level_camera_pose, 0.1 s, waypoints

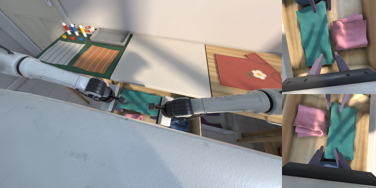R 75 544 181, -24 94 24, 24 -18 95, 48. L -117 545 229, 19 97 14, -24 18 -95, 48. Base. Head 14 60. Camera 1274, 0 87 50, 100 0 0
R519636295476594524524482595048 L471636307519597514476518405048 B500500500 E500500

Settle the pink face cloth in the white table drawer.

R518627294476594525525481595048 L470627306519597515476519405048 E499499
